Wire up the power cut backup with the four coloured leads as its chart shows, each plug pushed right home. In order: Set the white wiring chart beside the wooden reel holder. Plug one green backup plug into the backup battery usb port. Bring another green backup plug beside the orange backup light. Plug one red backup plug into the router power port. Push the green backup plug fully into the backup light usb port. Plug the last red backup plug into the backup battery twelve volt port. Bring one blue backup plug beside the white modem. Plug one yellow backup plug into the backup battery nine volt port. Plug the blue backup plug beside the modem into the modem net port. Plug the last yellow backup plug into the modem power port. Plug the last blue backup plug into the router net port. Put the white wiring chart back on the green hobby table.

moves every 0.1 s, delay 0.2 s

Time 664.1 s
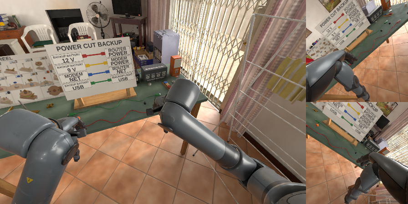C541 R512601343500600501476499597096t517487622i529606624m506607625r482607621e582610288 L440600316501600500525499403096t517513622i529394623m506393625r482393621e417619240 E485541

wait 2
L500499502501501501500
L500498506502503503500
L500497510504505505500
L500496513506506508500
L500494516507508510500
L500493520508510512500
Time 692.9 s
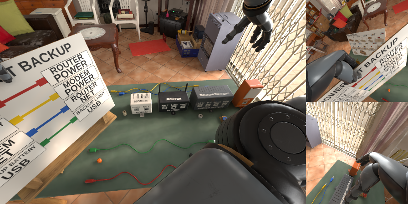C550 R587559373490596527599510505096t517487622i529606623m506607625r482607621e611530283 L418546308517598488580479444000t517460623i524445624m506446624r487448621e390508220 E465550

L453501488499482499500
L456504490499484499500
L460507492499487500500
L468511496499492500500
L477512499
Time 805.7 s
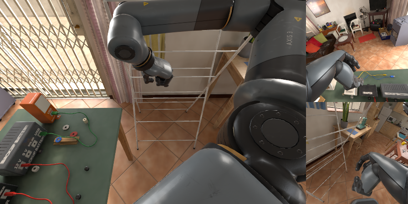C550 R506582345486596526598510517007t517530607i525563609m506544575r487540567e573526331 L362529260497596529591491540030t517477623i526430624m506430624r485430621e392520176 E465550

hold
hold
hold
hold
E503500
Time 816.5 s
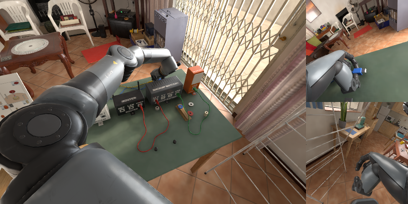C550 R611582266520596522549509414007t517530607i525563609m506544575r487540567e621526198 L516649423509599507569499428001t514466605i525442609m506456566r487459559e475559342 E535550

L499479504m500499498r500499499
Lr500498499
R500500500
hold
hold
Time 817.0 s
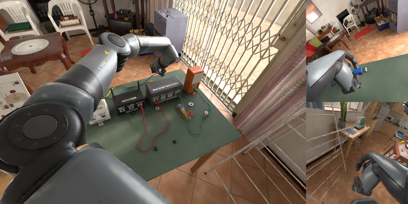C550 R611582266520596522549510414007t517530607i525563609m506544575r487540567e621526199 L515638424509599507569499428003t517469606i525442609m506455563r486457556e473553343 E535550

L497481498500498500500
L495463497500496500500
L492452496501493500500t503489497i499512492
R499500500 L487451493501490500500t503487495i499515490r500501501
L480452490500488501500t504485494i499517489
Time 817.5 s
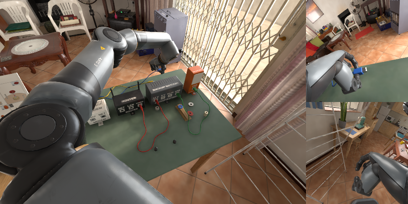C550 R611582266519596522549510414007t517530607i525563609m506544575r487540567e621526198 L514628423508599507572499431003t517469606i525442609m506455563r486457556e468545343 E535550

R500500500 L474457486500488501500t504482492i499519486
L467465483500489501500t504480491i498520485
L461473480500489501500t505478489i499522482
L456481478500488501500t505479490
L454487478500488501500
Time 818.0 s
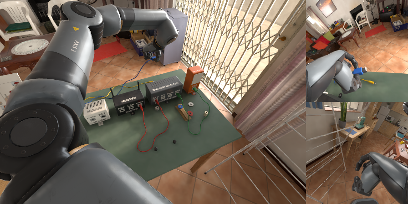C550 R611582266519596522549510414007t517530607i525563609m506544575r487540567e620526199 L500606417506599511585501447002t516468606i525442609m506455563r486457557e453532341 E535550

L454492478500489501500
L453495478500489501500
L453496478500488501500
L452497477500488502500
L453498476500489502500
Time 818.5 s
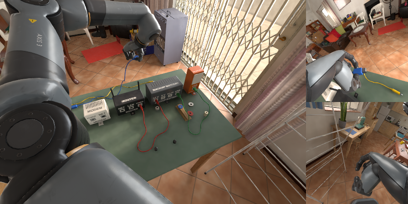C550 R611582266519596522549510414007t517530607i525563609m506544575r487540567e621526199 L476600406502599513594502465002t516467606i525442609m506455563r486457557e433528333 E535550

L454499476499489501500
L455500473499488501500
L458501470500488501500
L464503465500489501500
L471505459500489501500
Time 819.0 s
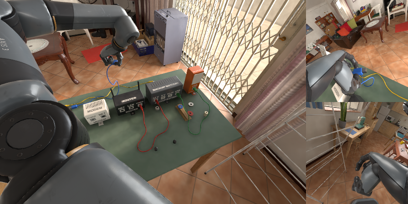C550 R611582266519596522549510414007t517530607i525563609m506544575r487540567e621526199 L451600393498599513599504486002t516467606i525442609m506455563r486457557e416527321 E535550

L483508455499489502500
L495511452499489502500
L505513451499488501500
L511514452500488501500
L515514452499489501500t507480491i499523481
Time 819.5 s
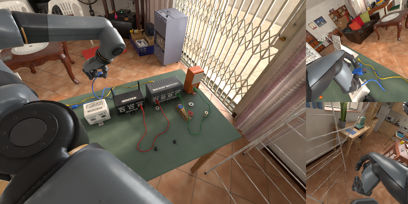C550 R611582266520596522549510414007t517530607i525563609m506544575r487540567e621526199 L440604369493599513600507507002t516467606i525442609m506455563r486457557e407528311 E535550

L517514452499489501500
L516514452499488501500
L516513451499488501500
L515511451499489501500
L514511451499489500500
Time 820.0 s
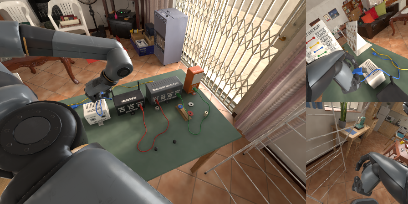C550 R611582266520596522549510414007t517530607i525563609m506544575r487540567e621526199 L447611343488599511596508528002t516467606i525442609m506455563r486457557e408528313 E535550

L513512450499489500500
L512514451498489501500
L511522456498488501500e517504521
L509532465499488500500e523506525
L505542481499489500500
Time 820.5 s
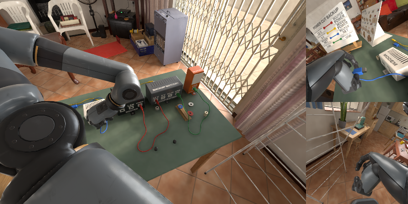C550 R611582266520596522549510414007t517530607i525563609m506544575r487540567e621526199 L453618317484598507588511546002t516467606i525442609m506455563r486457557e413530320 E535550

L500548496498489500500
L497546508498491500500
L494539515499494500500
L492526519
L492515520
